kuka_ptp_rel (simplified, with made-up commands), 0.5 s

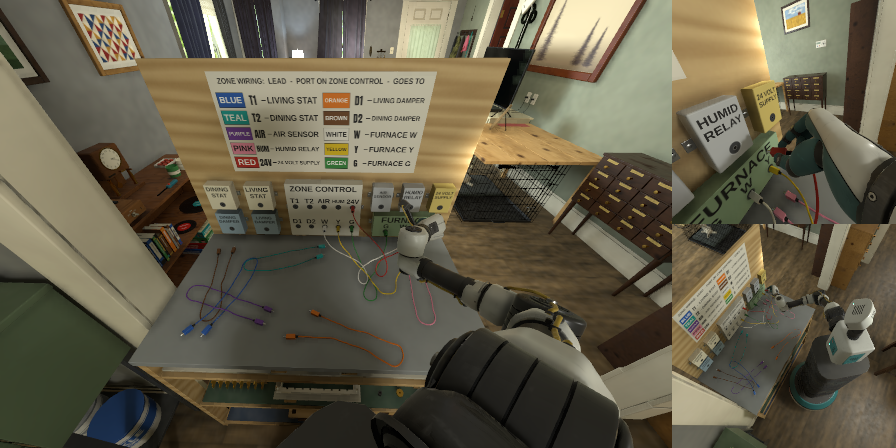R joints -15 58 90 -18 -74 153, 375 -701 1039, 60 -53 -60, -46 -84 28, 1, tips 15 36 124, 16 58 126, 7 45 63, -10 42 56, -22 41 51. Torso joints 440. Base. Head -38 39. Camera 59 -59 1554, 61 -47 -63, -61 -79 0

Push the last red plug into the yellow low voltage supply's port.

PTP_REL {A1 2.35, A2 2.47, A3 -10.33, A4 1.61, A5 3.05, A6 6.76}
GRIP(0.0)
